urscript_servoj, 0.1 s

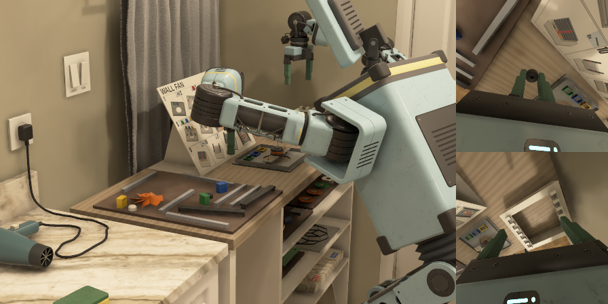R joints 148 26 -102 43 -74 105 -163, 659 -314 214, 0 0 -100, 0 -100 0, 110. L joints 141 41 -99 103 103 -89 108, 515 192 83, 0 0 -100, 72 -69 0, 24. Torso joints 302. Base. Camera -960 1743 706, 66 -69 -28, -72 -69 0
servoj([2.5795, 0.4559, -1.7781, 0.7547, -1.2988, 1.8315, -2.8461]) # right
rq_move(0) # right
servoj([2.4596, 0.7107, -1.7330, 1.7989, 1.8010, -1.5569, 1.8766]) # left
rq_move(200) # left
set_torso([0.302])
set_base([0.000, 0.000, 0.0000])

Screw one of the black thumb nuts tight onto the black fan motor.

servoj([2.4464, 0.6007, -1.7145, 1.7958, 1.8153, -1.5368, 2.1048]) # left
rq_move(255) # left
